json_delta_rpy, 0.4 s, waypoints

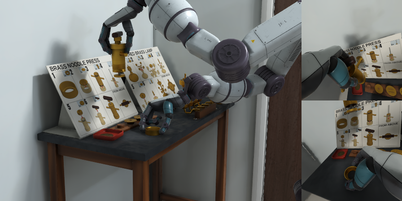R 694 124 21, 24 63 -74, 94 -34 1, 41, tips 21 15 153, 22 99 154, 9 54 92. L 837 77 320, 0 0 -100, -100 -9 0, 43, tips 21 -22 153, 30 -87 155, 6 -85 155. Camera 458 1671 480, 15 -96 -22, -99 -15 0

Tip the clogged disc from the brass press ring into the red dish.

{"right": {"position": {"x": 0.8, "y": -13.1, "z": 33.6}, "rotation": {"roll": 0.4, "pitch": 0.1, "yaw": -2.9}, "grip": 0.36, "thumb": {"thumb_x": 0.1, "thumb_y": -0.3, "thumb_z": 0.2}, "index": {"index_x": -1.0, "index_y": 1.8, "index_z": 0.4}, "middle": {"middle_x": 0.0, "middle_y": 0.0, "middle_z": 0.2}}, "left": {"position": {"x": -0.7, "y": -0.1, "z": 3.3}, "grip": 0.24, "thumb": {"thumb_x": 1.2, "thumb_y": -28.0, "thumb_z": -6.0}, "index": {"index_x": -0.7, "index_y": 19.8, "index_z": -5.4}, "middle": {"middle_x": 0.4, "middle_y": 12.1, "middle_z": -4.1}}}
